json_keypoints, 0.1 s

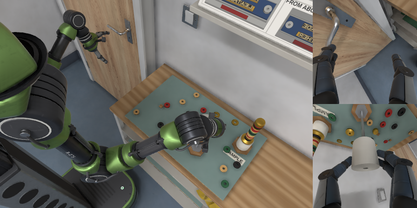R 483 -408 1054, 46 33 -82, -57 82 1, 49, tips 0 -34 145, 12 34 147, -12 32 146. L 530 258 998, 64 10 -76, -61 -53 -59, 126, tips 0 75 145, 12 -74 147, -12 -74 147. Base. Camera 80 -552 1775, 39 39 -83, 68 -73 -2
{"right": {"points": [428.2, -447.5, 1152.5, 502.9, -436.3, 1053.1, 463.7, -379.2, 1054.1], "thumb": [0.0, -33.8, 144.9], "index": [11.5, 33.6, 146.6], "middle": [-11.5, 31.6, 146.4]}, "left": {"points": [452.5, 245.9, 1088.5, 485.2, 219.2, 954.6, 574.4, 296.6, 1040.5], "thumb": [0.0, 75.2, 145.4], "index": [11.5, -74.1, 146.5], "middle": [-11.5, -74.1, 146.5]}, "base": [0.0, 0.0, 0.000]}

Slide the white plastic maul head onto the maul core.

{"right": {"points": [429.2, -446.7, 1108.0, 499.4, -429.6, 1008.4, 468.6, -384.8, 1009.2], "thumb": [0.0, -12.0, 139.3], "index": [11.5, 14.9, 141.9], "middle": [-11.5, 13.9, 141.6]}, "left": {"points": [452.4, 245.9, 1088.6, 485.1, 219.2, 954.6, 574.3, 296.6, 1040.5]}, "base": [0.1, 0.0, 0.000]}
